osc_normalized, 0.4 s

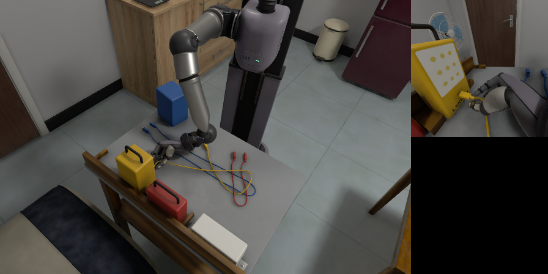R 591 -176 32, 85 -18 -50, -20 -98 0, 6, tips 12 26 105, 13 53 106, 5 37 62, -9 34 55. Base. Camera 1076 136 788, -65 -20 -73, -36 93 7

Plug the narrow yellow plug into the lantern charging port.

[0.000, 0.000, 0.000, 0.000, 0.000, 0.000, 0.94, -0.001, 0.019, 0.000, 0.001, -0.021, 0.000, 0.000, 0.000, 0.000, 0.000, 0.000, 0.000, 0.000, 0.000, 0.000]
